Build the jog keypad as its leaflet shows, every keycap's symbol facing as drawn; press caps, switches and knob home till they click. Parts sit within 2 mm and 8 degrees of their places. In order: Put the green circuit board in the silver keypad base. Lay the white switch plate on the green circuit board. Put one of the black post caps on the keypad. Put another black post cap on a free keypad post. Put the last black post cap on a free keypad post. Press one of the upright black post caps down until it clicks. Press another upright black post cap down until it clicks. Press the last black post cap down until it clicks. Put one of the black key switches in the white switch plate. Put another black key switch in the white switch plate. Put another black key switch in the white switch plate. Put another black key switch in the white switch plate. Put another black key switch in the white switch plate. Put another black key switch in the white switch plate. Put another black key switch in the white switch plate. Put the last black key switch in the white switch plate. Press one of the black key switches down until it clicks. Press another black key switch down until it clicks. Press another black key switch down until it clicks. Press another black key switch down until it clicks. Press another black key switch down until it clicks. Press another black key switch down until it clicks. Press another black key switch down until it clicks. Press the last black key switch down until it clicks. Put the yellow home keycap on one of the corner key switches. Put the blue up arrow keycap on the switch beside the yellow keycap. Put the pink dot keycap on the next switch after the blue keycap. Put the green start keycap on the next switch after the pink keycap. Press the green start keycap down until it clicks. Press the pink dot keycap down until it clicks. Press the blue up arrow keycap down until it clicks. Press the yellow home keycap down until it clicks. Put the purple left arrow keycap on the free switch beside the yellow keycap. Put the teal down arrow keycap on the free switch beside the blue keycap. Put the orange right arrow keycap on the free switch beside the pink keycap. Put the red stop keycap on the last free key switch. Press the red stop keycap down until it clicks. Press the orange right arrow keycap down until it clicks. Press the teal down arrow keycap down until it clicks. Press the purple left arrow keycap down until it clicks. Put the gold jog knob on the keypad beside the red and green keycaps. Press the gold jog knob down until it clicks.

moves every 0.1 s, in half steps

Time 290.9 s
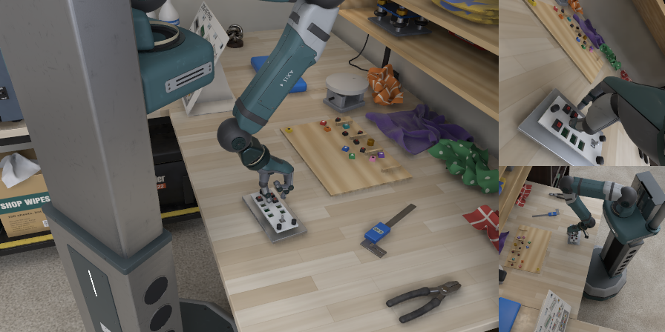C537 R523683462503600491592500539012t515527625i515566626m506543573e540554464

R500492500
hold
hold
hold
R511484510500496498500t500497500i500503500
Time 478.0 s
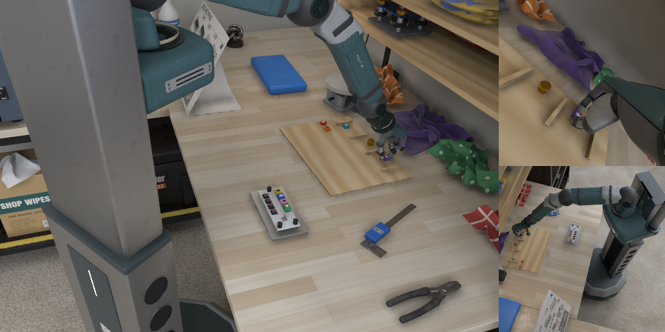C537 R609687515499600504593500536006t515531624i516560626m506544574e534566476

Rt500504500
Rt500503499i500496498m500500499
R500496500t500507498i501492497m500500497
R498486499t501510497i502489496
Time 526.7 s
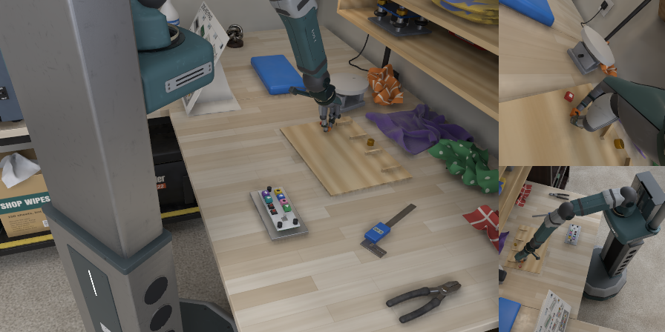C537 R572687555504600496566500575004t515533624i516561626m506544574e519561500

R500486498t501511497i502490497
R499470494m500500497
R492456485500502500500m500500497
R477454456500504500500m500500497
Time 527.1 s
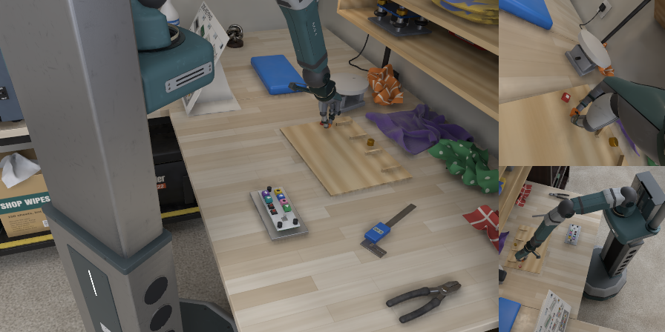C537 R571682554504600496567500575002t515535624i516560625m506544571e519554500

R463460427500506500500i501490497m500500497
R454476404500506500500
R450488397498508500500m500500497
R447496394499508502500
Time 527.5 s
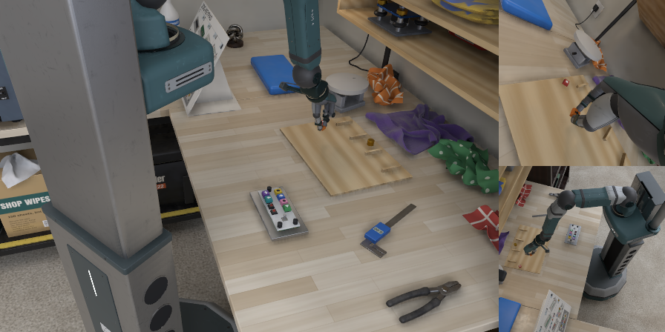C537 R562676537504600497570499571003t515535624i516560625m506544568e522540497

R447498394499510502500
R449500393500512500500m500500497
R449502393500512500500
R449500393498512500500
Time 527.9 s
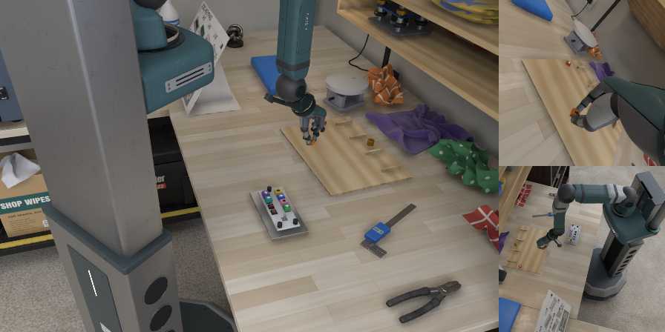C537 R551676515504600497575499566003t515535624i516560625m507545564e525535492

R449500393498514500500
R449500393498516500500
R449500393498518500500
R449500395500518500500
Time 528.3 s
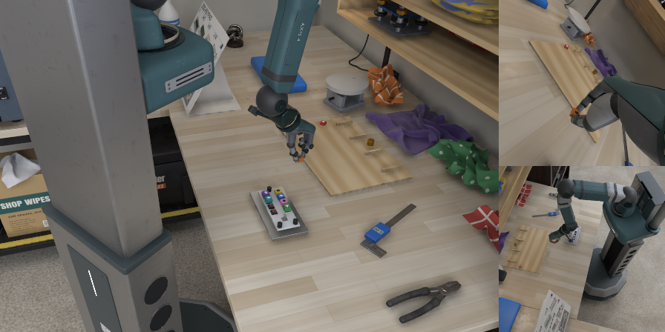C537 R540675494503600496582500557003t515535624i516560625m507544564e531536485

R449500395500520500500
R449500391498524500500
R449500393498526500500
R449502393500530500500
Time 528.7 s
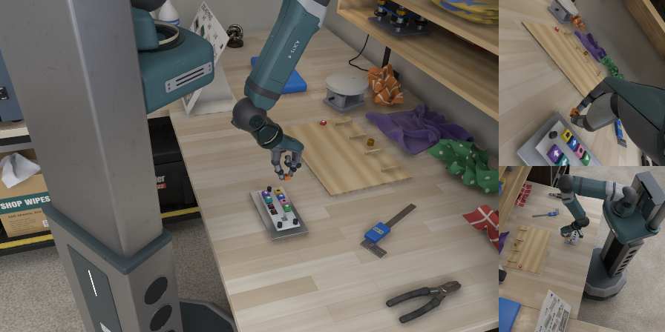C537 R529675473502600495590500543003t515535624i516560625m507544564e537542473

R453506400500530500500
R465514424498524500500
R480520453498516500500
R490518476
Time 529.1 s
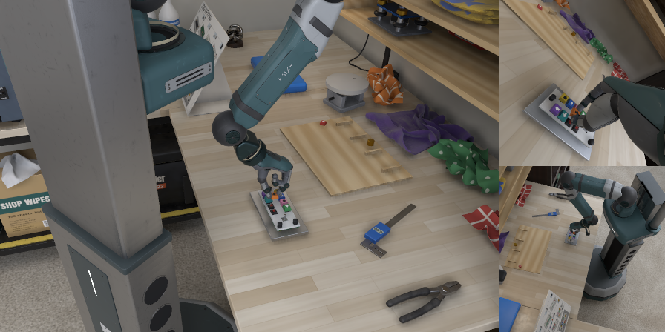C537 R521677458501600495596500527003t515535624i516560625m507544564e542551459

R495510489500504500500
R499504494
hold
hold
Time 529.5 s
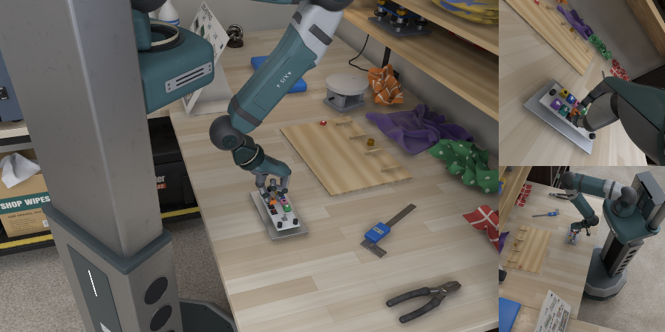C537 R520679456501600495597500526003t515535624i516560625m507544564e542553457

R502500500
R502500500500500500500
R500506498504506501500
R497510497507512502500
R497510497
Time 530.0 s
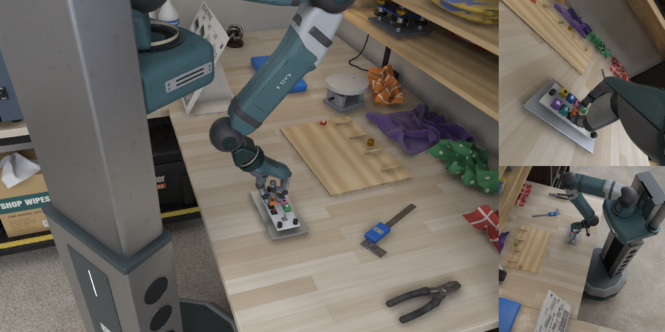C537 R520680456500600497598500522003t515535624i516560625m507544564e542554456

R500508498502504500500
R500508500
R500508500
hold
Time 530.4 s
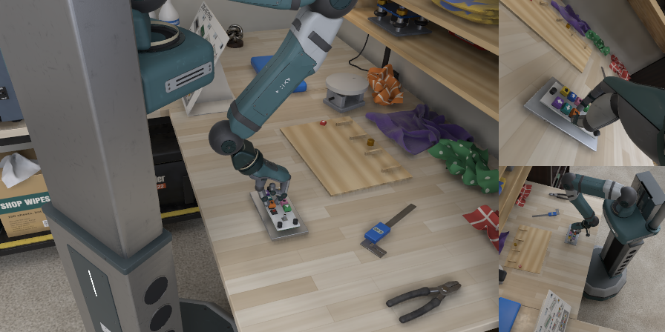C537 R520682456501600498598500520003t515534624i516560625m507544564e542556456

R500502500
R500502500
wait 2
Rt501505499i501495499
Rt500499500i500499500
Rt500498500i500502500
Rt500496500i500504500
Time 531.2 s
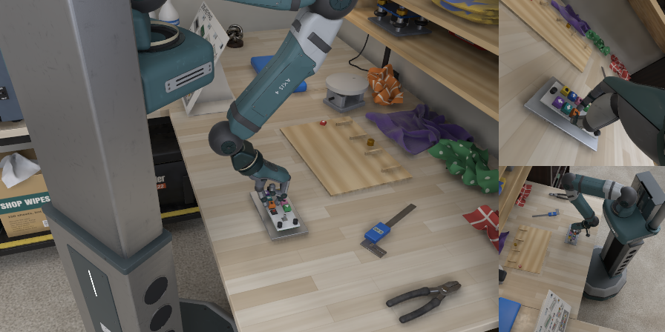C537 R520682456501600498598500520005t515532624i516560626m507544564e542556456

hold
hold
Ri499501500m500500502
Rm500497504
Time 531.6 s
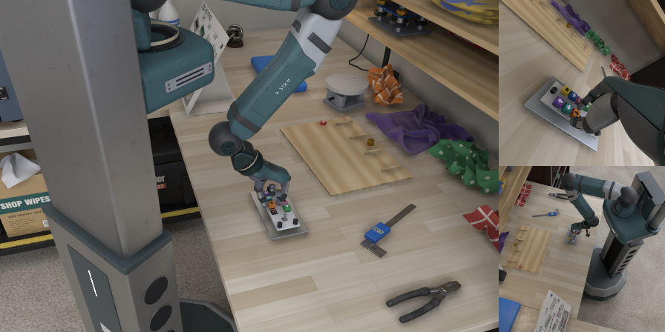C537 R520682456501600498598500520009t515530624i515564626m507544564e542556456

R500492502m500499507
R503476505500498500500t500499500m500500505
R513468530500488500500m500500504
R530472565498472500500m500500502
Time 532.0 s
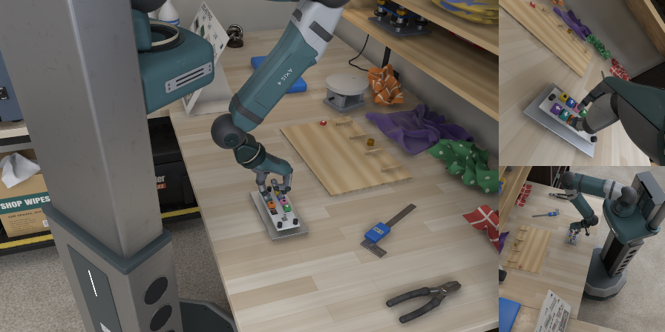C537 R522678459501600498597500525009t515529624i515564626m507543571e542552458

R545484598496462499500m500500502
R553494617496458499500m500500502
R555498624498460499500m500500502
R554498627498464499500m499500502
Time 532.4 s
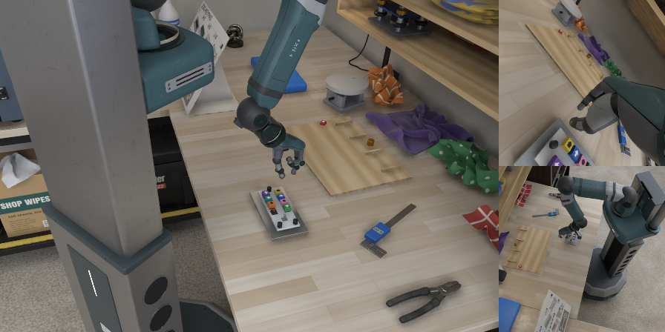C537 R533676482503600495586500551009t515529624i515564626m507542573e535541477

R554500627497468497500m499501502
R554500629497470497500
R554500627497474497500m500501501
R553500625498476499500
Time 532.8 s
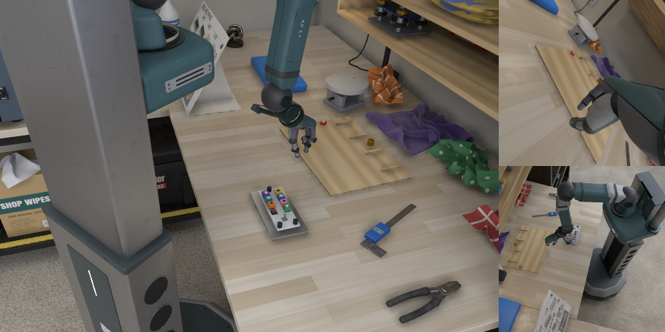C537 R545677507506600493574500568010t515529624i515564626m506543574e527536490

R554500627499478496500
R554500627499480496500
R551500625499482496500
R553500625497482497500
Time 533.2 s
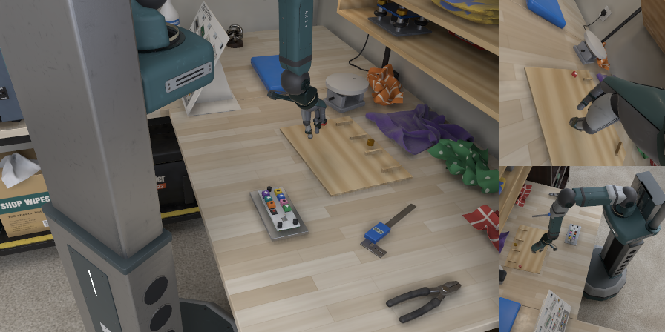C537 R557677533509599493563500578010t515529624i515564626m506544574e522538497

R553502625497484497500
R553502623499484496500
R549508614499486496500
R542518597499490496500
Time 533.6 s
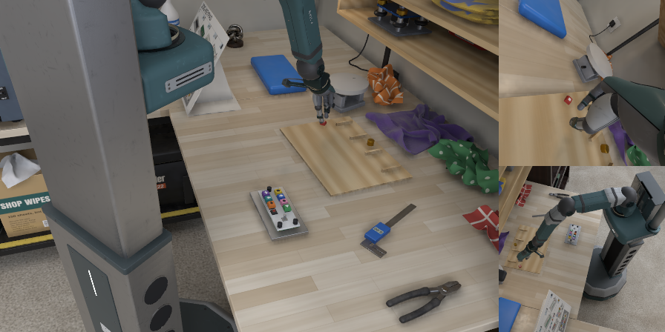C537 R567678554512599492555501583010t515529624i515564626m506544574e518548502

R526522566500494498500
R512512530
hold
R500500498501500498500
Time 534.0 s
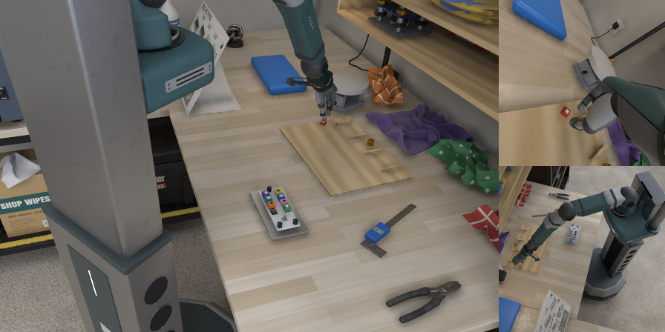C537 R570680563512599492553501585010t515529624i515564626m506544574e516556503

hold
hold
R496514509500500500500t500494500i500506500
R492528516
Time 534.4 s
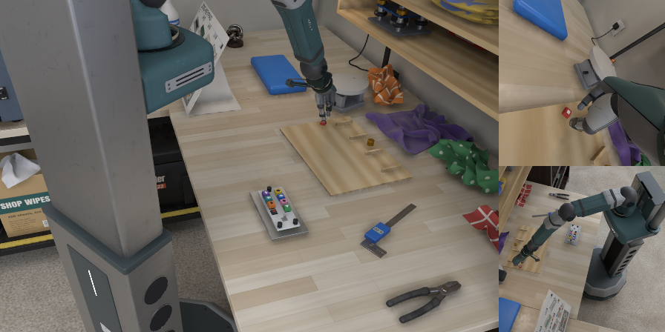C537 R570682564513599492552500585013t515527624i515567626m506544575e516558503

R491534515500500502500
R496528507
R498516500
R500506498
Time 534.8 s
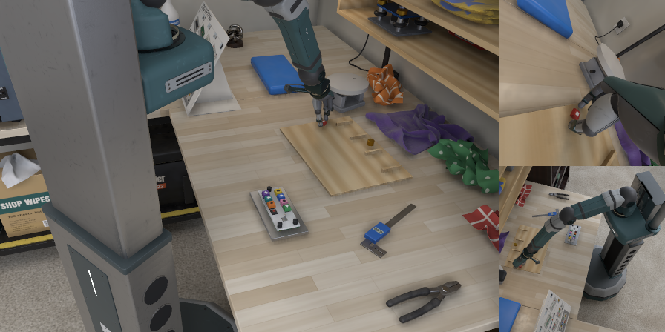C537 R569687565512599492552501585018t515523624i515570626m506544575e515565503

hold
hold
R500502500t500505500i500494500
hold
R500502500t500505500i500494500
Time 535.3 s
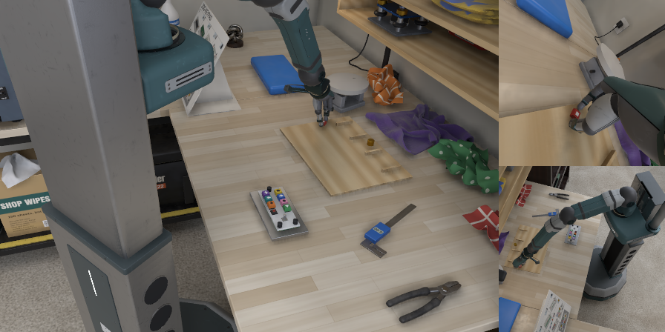C537 R569687565512599492552500585013t515527624i515566626m506544575e515565503

Rt500504500i500493500
Rt500504500i501493500
Rt500504500i501492499
Rt500504500i501492499
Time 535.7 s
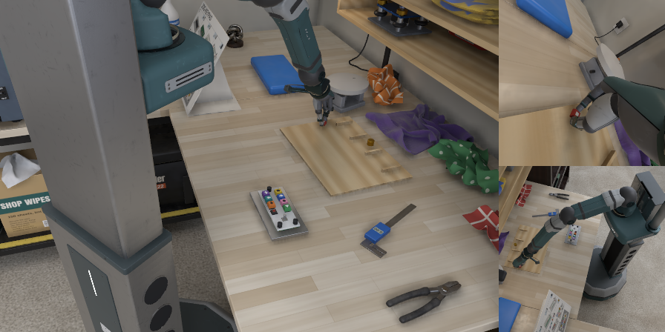C537 R569687565512599492552500585006t515531624i516560626m506544575e515565503

Rt500502500
Rt500503499i501495499m500500499
Rt501508498i502492497m500500497
R500496498t501511497i502489496
R500486498t501511497m500500497
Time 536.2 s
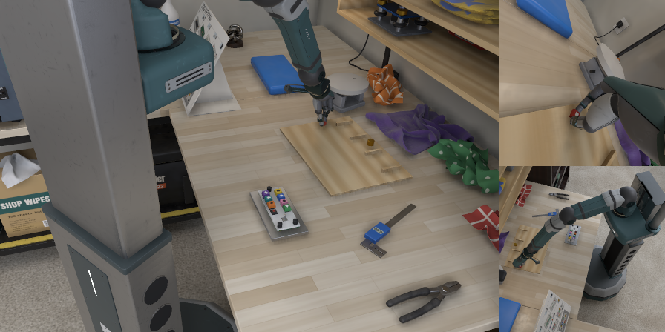C537 R569687565512599492553500585004t515531624i516557626m506544572e515564503

R499470496t501512497i501489497m500500497
R494458485m500500497
R483454455500502500500m500500497
R469460423500506500500
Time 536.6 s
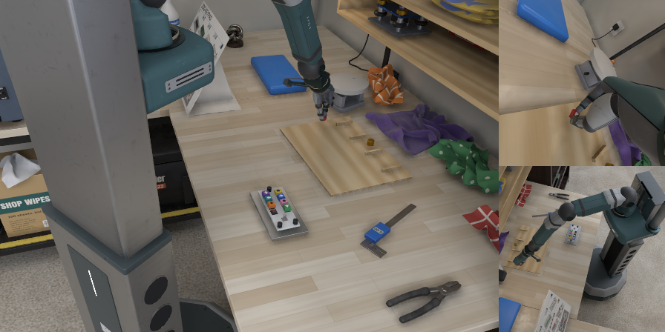C537 R567680561512599492553500585003t515532624i516557626m506544569e516553504

R459474401500508502500i502489496m500500497
R457488393500510502500
R456498389500512502500
R458500389500512502500m500500497
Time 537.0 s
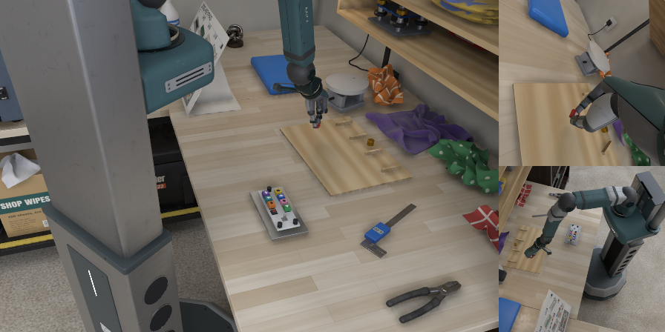C537 R558676540511599493559499581003t515532625i516557626m506544566e519540500

R458500389499512502500
R459500391499512502500
R459500391500514502500m500501498
R458500389500516500500
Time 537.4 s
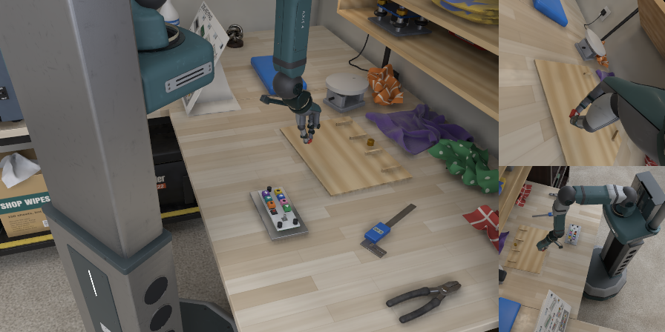C537 R549676518510599492566500575003t515532625i516557626m506544564e524535495

R458500389500516500500
R458500389499518502500
R459500391500520502500
R458500389500522500500
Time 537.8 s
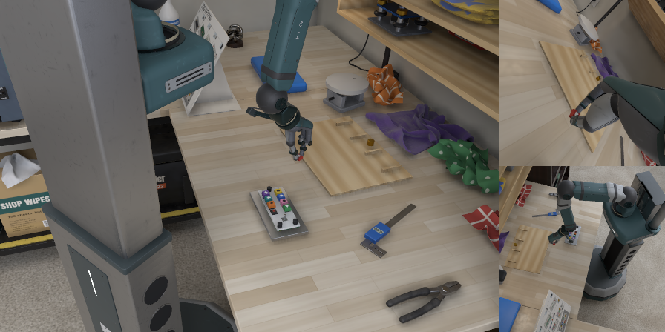C537 R541675499508599491574500568004t515532625i516557626m506545563e529536487

R458500389500524500500
R456500387500526502500
R458500389500528502500
R458500387500532500500
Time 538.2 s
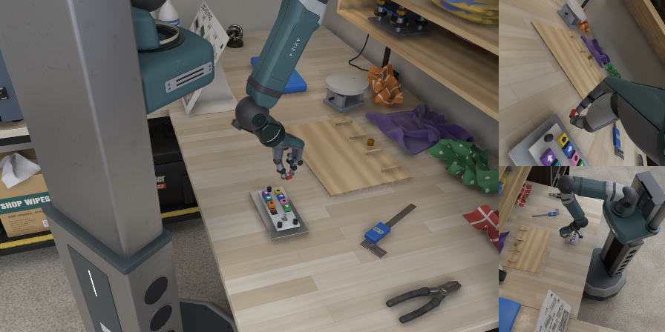C537 R532675477506599491584500554004t515532625i516557626m506545563e537541474

R458502389500534500500
R460506395500536500500
R471514423500528500500
R482520451498518500500
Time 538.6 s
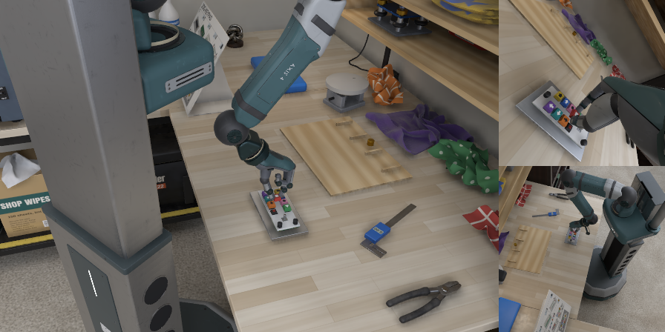C537 R523676455504599490595499530004t515532625i516557626m506545563e542550456

R492518475498510500500
R497510486
hold
hold
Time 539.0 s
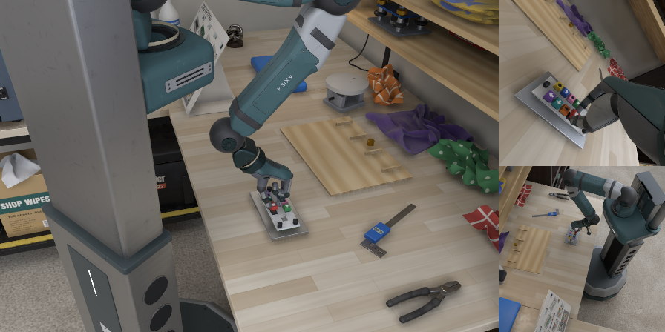C537 R522679451503599490597500526004t515532625i516557626m506545563e543553452

hold
R504506499502504501500
R506512499502506501500
R506512499502506501500
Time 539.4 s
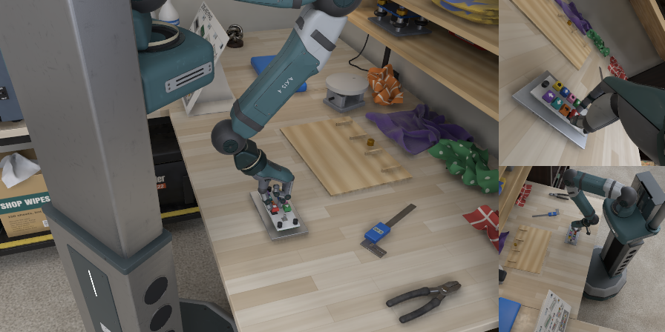C537 R522680451502600491597500524004t515532625i516557626m506545563e543554451

R502508500
R500506500
R500506500
R502506500
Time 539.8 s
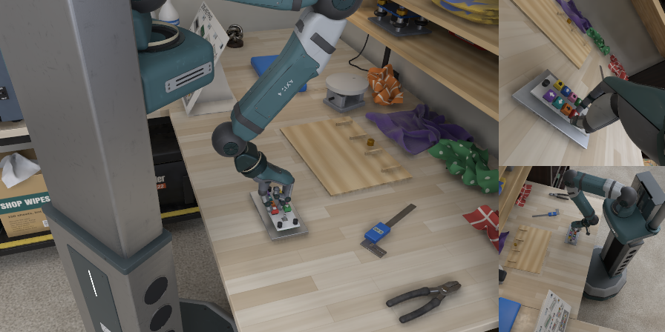C537 R522682451502600491597500523004t515532625i516557626m506545563e543555451

hold
hold
Rt501509498i501493498
Rt500503499i500498499
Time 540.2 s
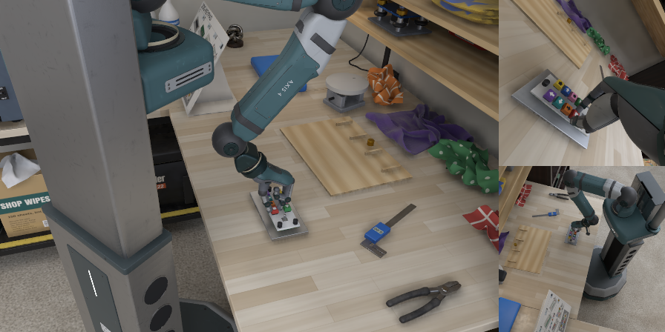C537 R522682451502600491597500523005t515531625i516557626m506545563e543555451

R500502500t500499500i500501500
Rt500497500i500503500
Rt500495500i499505500
Ri499508500m500499505
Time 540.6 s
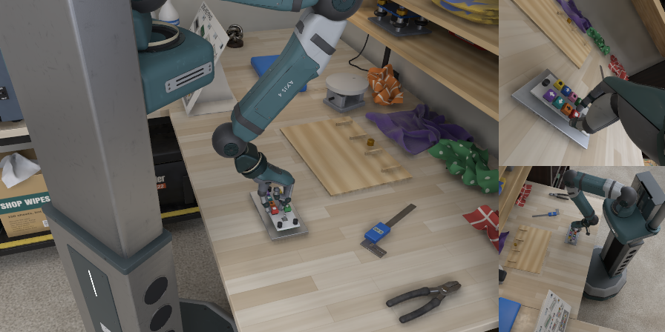C537 R522682451502600491597500523010t515527625i516560626m506545563e543555451

Rt500498500i499506500m500499504
Rt500502500i500503500m500499508
Rm500500505
R502490501i500503500
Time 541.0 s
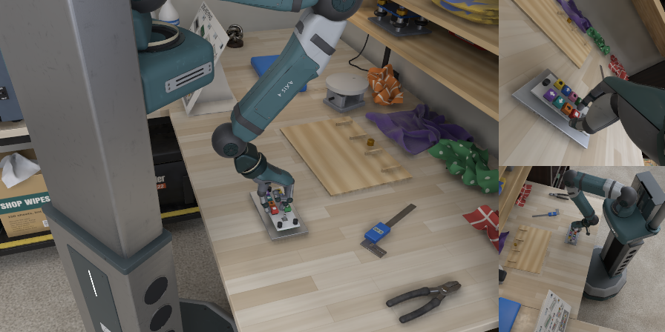C537 R522682451502600491597500523011t515527625i516563625m506544570e543555451

R501478498i499503500m500500502
R499466486500506500500i499503500m500500502
R496464474500512500500i499500500m500500502
R497476478i500499500m500500502
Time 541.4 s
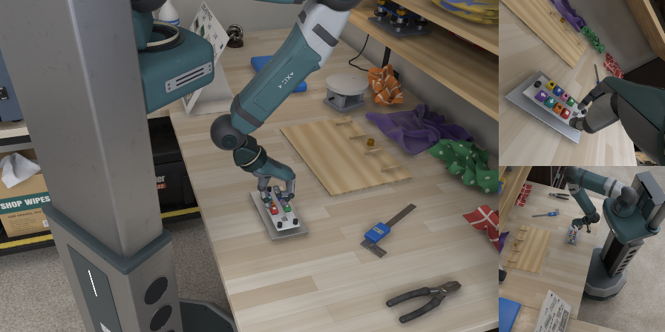C537 R522675448501600491598500518011t515528625i515565625m507544573e543550447

hold
hold
Rm500500501
Rt500507499i501495500
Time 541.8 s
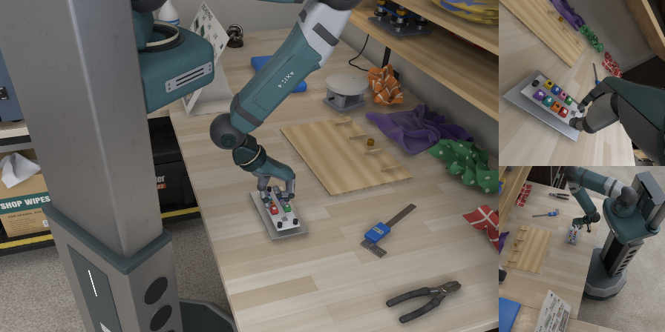C537 R522675447501600491598500518011t515528625i515565625m507544574e543549446

hold
Ri500495500
Rt500504500i500495500
Rt500503500i500495500
